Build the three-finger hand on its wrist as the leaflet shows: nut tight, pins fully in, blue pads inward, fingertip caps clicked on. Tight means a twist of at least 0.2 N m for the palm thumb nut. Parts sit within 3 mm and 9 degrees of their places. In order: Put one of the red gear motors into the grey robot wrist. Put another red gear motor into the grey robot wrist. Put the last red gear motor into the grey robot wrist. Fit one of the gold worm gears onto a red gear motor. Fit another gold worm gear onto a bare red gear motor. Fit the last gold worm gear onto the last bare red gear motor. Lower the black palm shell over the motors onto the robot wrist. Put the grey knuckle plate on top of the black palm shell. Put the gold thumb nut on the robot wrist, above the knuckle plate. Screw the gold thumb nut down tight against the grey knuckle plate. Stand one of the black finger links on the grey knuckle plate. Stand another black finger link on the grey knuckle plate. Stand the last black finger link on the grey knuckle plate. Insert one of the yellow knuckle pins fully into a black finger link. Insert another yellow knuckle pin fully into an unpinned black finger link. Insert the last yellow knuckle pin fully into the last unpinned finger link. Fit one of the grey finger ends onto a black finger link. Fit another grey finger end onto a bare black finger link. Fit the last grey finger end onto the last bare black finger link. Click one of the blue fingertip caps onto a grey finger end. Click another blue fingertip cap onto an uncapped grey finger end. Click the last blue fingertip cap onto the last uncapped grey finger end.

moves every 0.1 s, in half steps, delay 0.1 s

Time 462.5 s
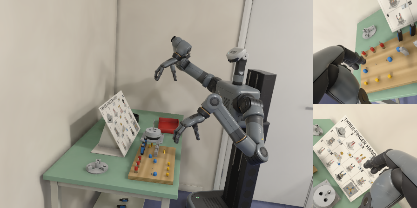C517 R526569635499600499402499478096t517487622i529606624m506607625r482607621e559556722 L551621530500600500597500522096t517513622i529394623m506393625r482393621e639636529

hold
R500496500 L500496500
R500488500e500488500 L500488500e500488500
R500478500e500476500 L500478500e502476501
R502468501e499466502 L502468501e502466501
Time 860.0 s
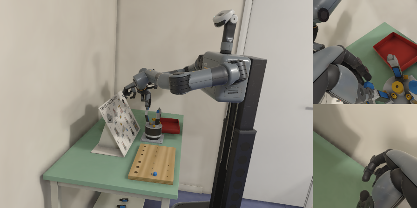C517 R463625700500600500401500516007t517530607i525563609m506544575r487540567e574571723 L499613626509599504489505401016t516470624i525436625m506437624r486458557e535553525

L502486501494500509500r500501505
L502490501t501501499i500500499r500501505
Lr500501505
L501498498499500502500r500501504
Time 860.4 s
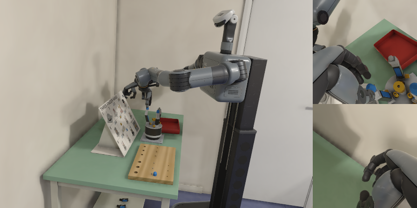C517 R463625700500600500401500516007t517530607i525563609m506544575r487540567e574571723 L499610626506600501488502401021t517472623i525435624m506434624r487459564e535551525

hold
Lr500500501
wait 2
Lt500496500i500503500m500505500
hold
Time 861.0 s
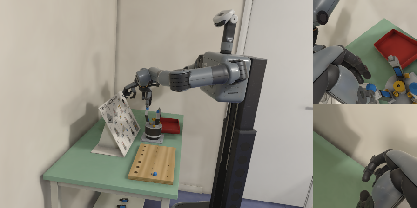C517 R463625700500600500401500516007t517530607i525563609m506544575r487540567e574571723 L499610626505600501488501401021t517472623i525435624m506435624r487460566e535550525

Li500503500m500505500
Lt500497500i500503500m500505500
Lt500497500i500503500m500505500
Lt500497500i500503500m500505500
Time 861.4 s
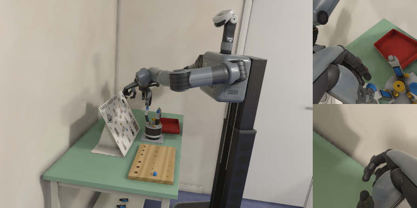C517 R463625700500600500401500516007t517530607i525563609m506544575r487540567e574571723 L499610626505600501489501401011t517468623i525439624m506441625r487460566e535550525

Lt500497500i500504500m500505500
Lt500497500m500505500
Lt500497500i500504500
Lt500497500i500504500
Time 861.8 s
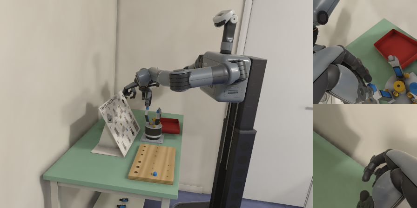C517 R463625700500600500401500516007t517530607i525563609m506544575r487540567e574571723 L499610626505600501488501401002t517464623i524443624m506448625r487460566e535550525

Lt500496500i500504500
Li500504500
L499500502t500496500
L497502501498500499500t500498499m500502499
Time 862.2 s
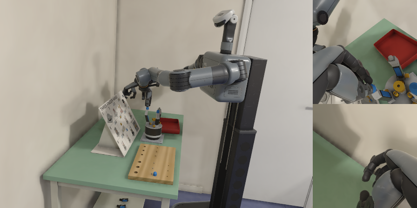C517 R463625700500600500401500516007t517530607i525563609m506544575r487540567e574571723 L499610626505600501489501401000t517461623i524447625m506449625r487460566e535550525

L499504502t501487495i499506497m500507496r500500498
L500508500498500499500t503476489i499512494m500512493r500500497
L500512500t502483493i499509496m500507496r500500497
L500514500t501491497i500505498m500504499r500500497
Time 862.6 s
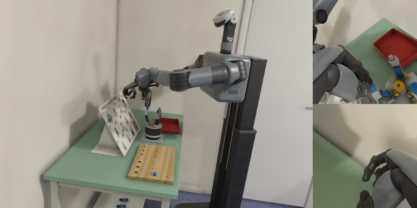C517 R463625700500600500401500516007t517530607i525563609m506544575r487540567e574571723 L499611626505600500489500401000t517457622i524448624m506452623r487459564e534551526

L503516499t501497499i500503499m500501500r500500497
L501520498r500499498
L501522498
L501522498r500500501
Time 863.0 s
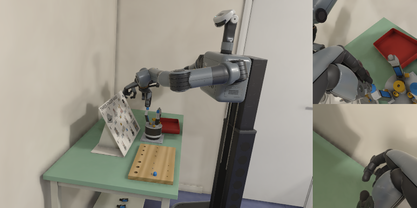C517 R463624700500600500401500516007t517530607i525563609m506544575r487540567e574571723 L499612626505600500489501401000t517458622i524447624m506452623r487459561e534551526

hold
Lr500501502
L500518496
L500512496e500498500
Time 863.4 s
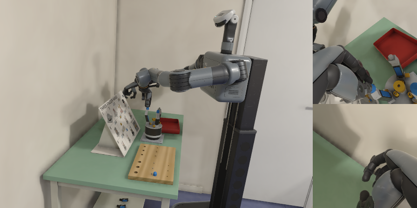C517 R463624700500600500401500516007t517530607i525563609m506544575r487540567e574571723 L499612626505600500489501401000t517458622i524447624m506452623r487460563e535551526

L499504497e500496500
L498496499e497492503
L500492500
Lt500495499
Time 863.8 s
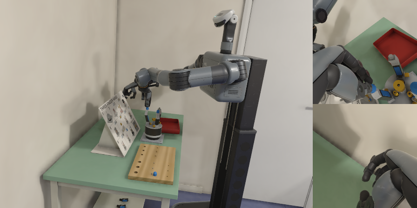C517 R463625700500600500401500516007t517530607i525563609m506544575r487540567e574571723 L499611626506600499489500401000t517458623i524447624m506452623r487460563e534550526

Lt501494498i500504499
Lt501493498i500505499m500502499r500499499
Lt501492497i500505498
Lt501494498i500504498m500501499
Lt500502500i500496500m500493501r500501502
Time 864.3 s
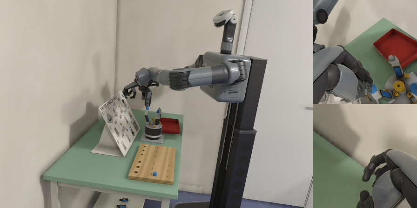C517 R463625700500600500401500516007t517530607i525563609m506544575r487540567e574571723 L499611626505600500489500401000t517458623i524448624m506451624r487459562e534549526

Lt500511501i501491500m500485502r500501504
Lt500515501i501491500m500485501r500501504
Li501490500m500489500
hold
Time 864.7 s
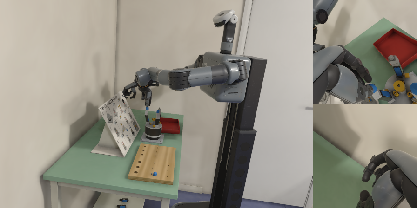C517 R463625700500600500401500516007t517530607i525563609m506544575r487540567e574571723 L499611626505600500489500401014t517469624i525439624m506437625r487460566e534549526

hold
hold
L500502500
L501506498
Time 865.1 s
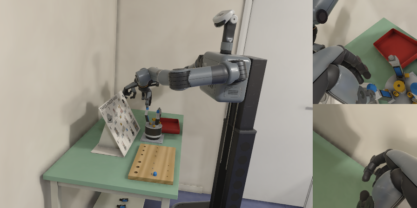C517 R463625700500600500401500516007t517530607i525563609m506544575r487540567e574571723 L499611626505600500489500401022t517473624i525434624m506434624r487460566e534550526

L501510498
L500514500
L502516501
L502512501
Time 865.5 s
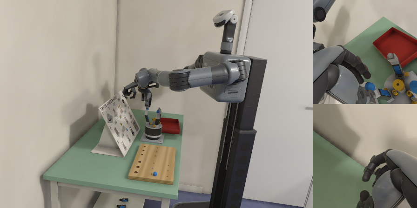C517 R463625700500600500401500516007t517530607i525563609m506544575r487540567e574571723 L499614626506600499489500401022t517473624i525434624m506434624r487460566e534551526

L502508501
hold
L501500498
hold
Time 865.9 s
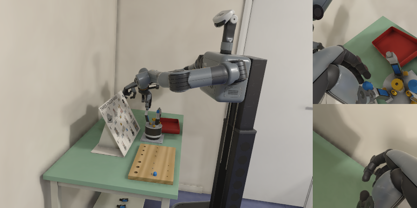C517 R463625700500600500401500516007t517530607i525563609m506544575r487540567e574571723 L499615626506600500489500401022t517473624i525434624m506434624r487460566e534552526

hold
Lt500494500i500504500m500505500
hold
Li500504500m500505500
Lt500496500i500504500m500505500
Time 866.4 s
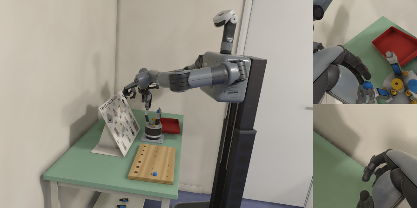C517 R463625700500600500401500516007t517530607i525563609m506544575r487540567e574571723 L499615626505600500489500401014t517468624i525437624m506438624r487460566e534552526

Lt500496500i500504500m500505500
Lt500501500i500505500m500501500
Lt500497499i500501500m500501499
Lt501490497i500503499m500504498r500500498
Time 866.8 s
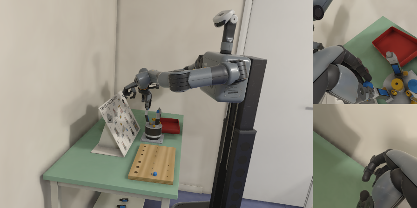C517 R463625700500600500401500516007t517530607i525563609m506544575r487540567e574571723 L499614626505600500489500401011t517468624i525441625m506441625r487460566e534551526

Lt501484495i500504498m500506497r500500497
Lt501488496m500505498
L500498500t501489497i500505498m500506498r500500497
L500496500t501490497r500500497
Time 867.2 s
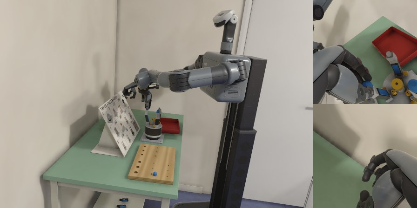C517 R463625700500600500401500516007t517530607i525563609m506544575r487540567e574571723 L499614626505600500489500401008t517465623i525440625m506441624r487460564e534551526

L500494500
L500492500r500500497
L500492500
hold
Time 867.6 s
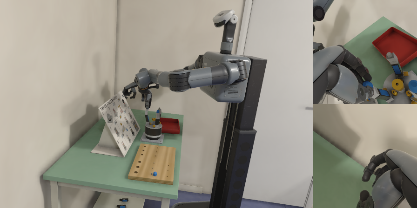C517 R463625700500600500401500516007t517530607i525563609m506544575r487540567e574571723 L499613626505600500489500401008t517465623i525440624m506441625r487460560e534551526

Lr500499498
hold
hold
L500504500r500499499
L500508500
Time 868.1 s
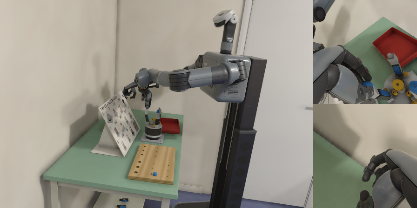C517 R463625700500600500401500516007t517530607i525563609m506544575r487540567e574571723 L499613626505600500489500401008t517465623i525440624m506441625r487459558e534551526

L502508501
L503506499
L501504498
hold
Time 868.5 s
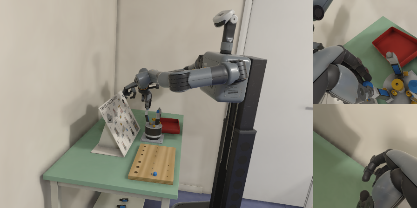C517 R463625700500600500401500516007t517530607i525563609m506544575r487540567e574571723 L499615626506600500489500401008t517465623i525440624m506441625r487458557e535552526

hold
hold
L500500500t500495499i500503500m500503499
L500498500t500499500i500501500m500501500
Lt500501500i500499500m500499500
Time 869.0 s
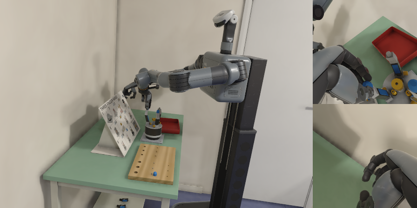C517 R463625700500600500401500516007t517530607i525563609m506544575r487540567e574571723 L499614626505600500489500401010t517466624i525440625m506441625r487458557e535552526

Lt500501500i500498500m500498500
Lt500502500i500497500m500497500
Lt500502500i500497500m500497500
L500494500t500505500i501494500m500494500r500501504
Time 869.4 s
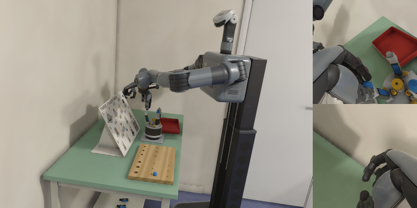C517 R463625700500600500401500516007t517530607i525563609m506544575r487540567e574571723 L499614626505600500489500401015t517469624i525437625m506438625r487458557e535552526

L500486500t500505500i500496500r500501505
L500474500r500502506
L500468500r500501505
L500472500r500500504
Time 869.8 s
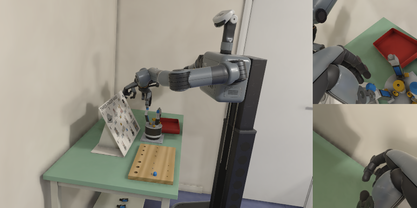C517 R463625700500600500401500516007t517530607i525563609m506544575r487540567e574571723 L499610626505600500488500401024t517473624i525433625m506433625r487460564e534550526

L500480500
L500490500r500500502
Lr500500501
hold
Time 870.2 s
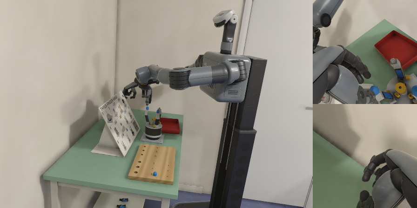C517 R463625700500600500401500516007t517530607i525563609m506544575r487540567e574571723 L499607626506600500489500401024t517473624i525433625m506433625r487460567e534549525

hold
L501496496500502500500t500502500i500498500m500498500
L503494488
L505498472500504500500i500498500
L508506454500506500500e512494466
L510518431500508500500
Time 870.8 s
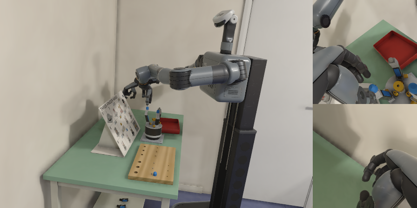C517 R463625700500600500401500516007t517530607i525563609m506544575r487540567e574571723 L500607622505600499486500401028t517475624i525431625m506431625r487460567e536548521

L513526413500512500500
L514534400500514500500
L514536396501514503500
L514538396500512500500e543508440
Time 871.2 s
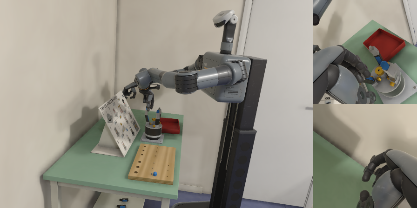C517 R463625700500600500401500516007t517530607i525563609m506544575r487540567e574571723 L502613603504600499478500403028t517475624i526431625m506431625r487460567e544551507

L513540397500512500500e543502446
L513540397499514502500
L513540397499514502500
L513538397500514500500
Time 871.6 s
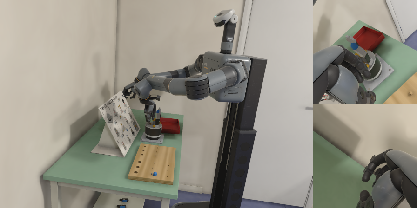C517 R463625700500600500401500516007t517530607i525563609m506544575r487540567e574571723 L505621580502600499468500405028t517475624i526431625m506431625r487460567e554552496

L512538395500512500500
L514538396499512502500e539496468
L513538397499514502500
L513538397499514502500
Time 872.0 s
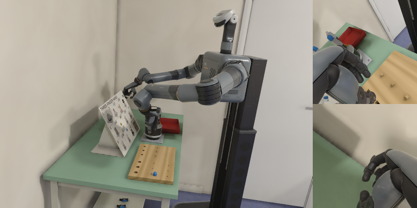C517 R463625700500600500401500516007t517530607i525563609m506544575r487540567e574571723 L508629558501600500459500409028t517475624i526431625m506431625r487460567e563553488

L511538397499512502500
L513538397500512500500
L513538397500514500500e522498487
L513538397499514502500
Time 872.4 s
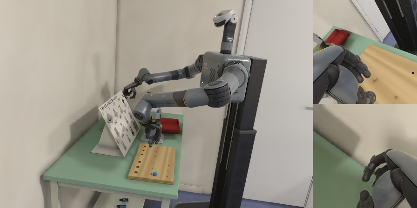C517 R463625700500600500401500516007t517530607i525563609m506544575r487540567e574571723 L511638536500600500451500413028t517475624i526431625m506431625r487460567e570553484

L514538400499514502500
L514536411500512500500
L512530423500510500500
L507520445
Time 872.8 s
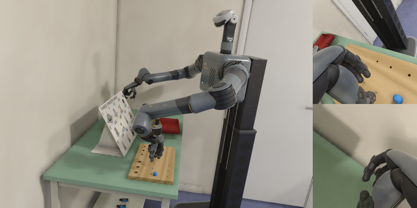C517 R463625700500600500401500516007t517530607i525563609m506544575r487540567e574571723 L514646515499600501443500418028t517475624i526431625m506431625r487460567e573556483

L505512465498504499500
L501506486
hold
L500500500
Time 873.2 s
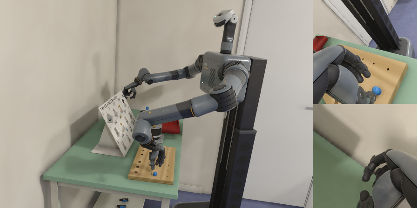C517 R463625700500600500401500516007t517530607i525563609m506544575r487540567e574571723 L515648509499600500440500420028t517475624i526431625m506431625r487460567e573556483

hold
hold
L500508500
L500520500500502500500
L500534500
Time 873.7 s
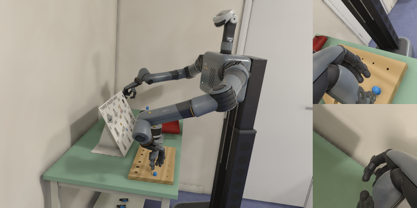C517 R463625700500600500401500516007t517530607i525563609m506544575r487540567e574571723 L515649509499600500440499420028t517475624i526431625m506431625r487460567e573558484

L499542502501502498500e483520515
L499536502
L500522500
L501510498
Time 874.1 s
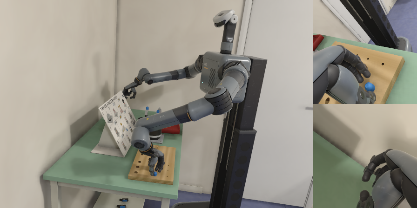C517 R463625700500600500401500516007t517530607i525563609m506544575r487540567e574571723 L515657509500600501439500421028t517475624i526431625m506431625r487460567e570561487

hold
hold
hold
Lt500496500i500503500m500504500
Lt500494500i499506500m500506500
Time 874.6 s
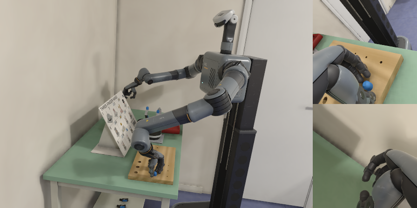C517 R463625700500600500401500516007t517530607i525563609m506544575r487540567e574571723 L515658509500600500439500421028t517475624i526431625m506431625r487460567e570562487

Lt500494500m500506500
Lt500495500i499506500m500506500
Lt500495500i499506500m500506500
Lt500495500i499506500m500506500
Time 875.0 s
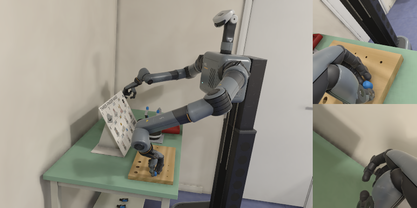C517 R463625700500600500401500516007t517530607i525563609m506544575r487540567e574571723 L515658509500600500439500421014t517468624i525438625m506439625r487460567e570562487

Lt500499500i499506500m500507500
Lt501495498i500503498m500503498
Lt501489496i500505497m500504496r500500498
Lt502482494i500506497m500505496r500500497
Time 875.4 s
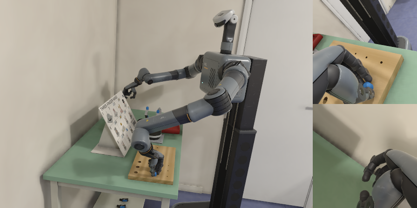C517 R463625700500600500401500516007t517530607i525563609m506544575r487540567e574571723 L515658509500600500439500421009t517468624i524442625m506443625r487460567e570562487

Lm500506497
Li499507498r500500497
Li499508497m500507497r500500497
hold
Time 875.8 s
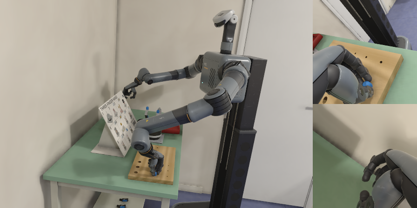C517 R463625700500600500401500516007t517530607i525563609m506544575r487540567e574571723 L515658509500600500439500421006t517465623i525441625m506442624r487460563e570562487

Lr500500497
hold
L500494500
L501486503r500499498
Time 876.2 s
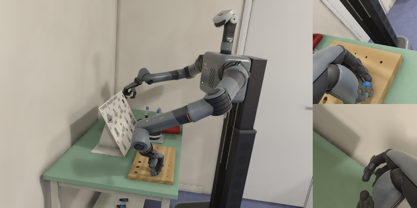C517 R463625700500600500401500516007t517530607i525563609m506544575r487540567e574571723 L515658509500600500439500421006t517465623i524442624m506443624r487460559e570561486

L501474509498496499500
L501464520498492499500
L501456539500486500500t501486495r500499499
L504454560500480500500
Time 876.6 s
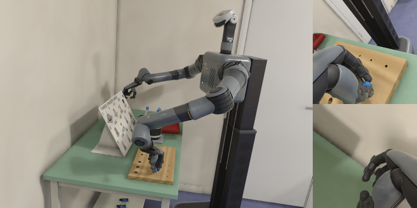C517 R463625700500600500401500516007t517530607i525563609m506544575r487540567e574571723 L515652512500600500443500418006t517465623i524442624m506443624r487459558e572557484

L505454579500472500500e514470486
L504456592501466498500
L504456598501464498500
L505456601501462498500
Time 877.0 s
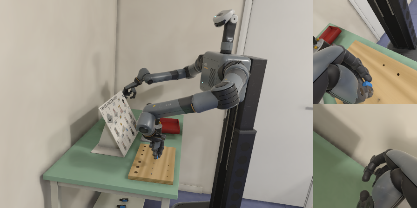C517 R463625700500600500401500516007t517530607i525563609m506544575r487540567e574571723 L516642529501600499462500408006t517465623i524442624m506443624r487458557e575552481

L505454601500462500500
L505454601500464500500e496478499
L505456601501464498500
L503456600501462498500
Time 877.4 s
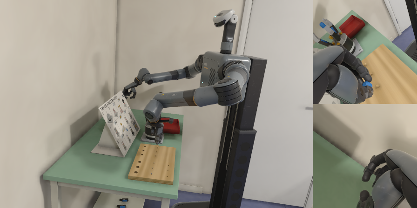C517 R463625700500600500401500516007t517530607i525563609m506544575r487540567e574571723 L516632551502600499488499401006t517464623i524442624m506443624r487458557e575548481

L503456600500462500500
L503456600500464500500
L503456600500464500500
L505456601502462501500
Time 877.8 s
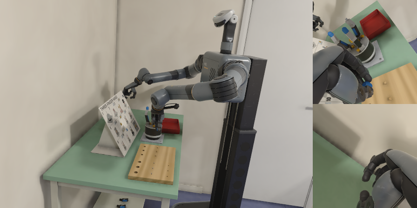C517 R463625700500600500401500516007t517530607i525563609m506544575r487540567e574571723 L517623573503600499515499401006t517464623i524442624m506443624r487458557e569548484

L505456601503462499500
L502456602500462500500
L501456600500462500500
L501456600502462501500e442538559
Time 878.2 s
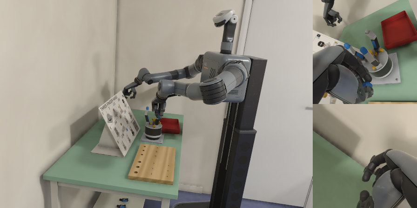C517 R463625700500600500401500516007t517530607i525563609m506544575r487540567e574571723 L518613595504600500542499409006t517464623i524442624m506443624r487458557e559555492

L501456600500464500500
L501458600500464500500
L501458600502464501500
L503462594502464501500
